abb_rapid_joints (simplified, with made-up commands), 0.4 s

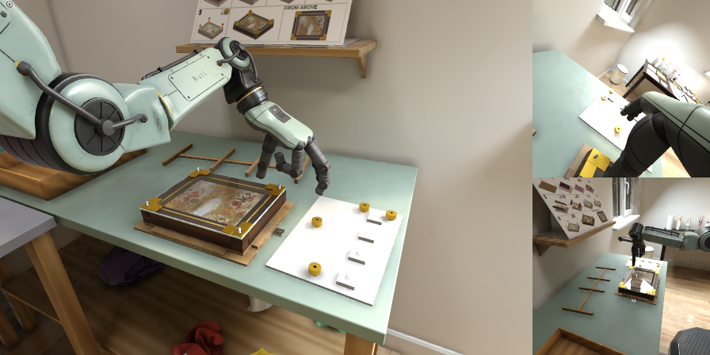R joints -29 28 71 -37 -99 88, 642 172 94, 0 0 -100, 42 -91 0, 115, tips 19 -13 147, 31 126 149, 8 126 150, -14 48 80. Torso joints 740. Base. Camera 242 -281 411, 53 71 -46, 79 -61 -3
MoveAbsJ [-29.1,27.6,70.8,-37.4,-99.3,88.3], v10, fine, tool0;
g_MoveTo 115.2;
Set_thumb [19.2,-12.9,147.4];
Set_index [30.5,125.5,148.9];
Set_middle [8.1,125.7,149.5];
Set_ring [-13.5,48.2,79.5];
Set_torso [740.0];
Set_base [0.0,0.0,0.0];

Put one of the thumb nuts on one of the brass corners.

MoveAbsJ [-28.2,27.1,71.1,-37.3,-98.6,87.7], v30, fine, tool0;
g_MoveTo 93.6;
Set_thumb [19.1,2.9,148.4];
Set_index [30.4,112.4,150.1];
Set_middle [8.1,113.9,149.5];
Set_ring [-13.6,48.2,79.6];
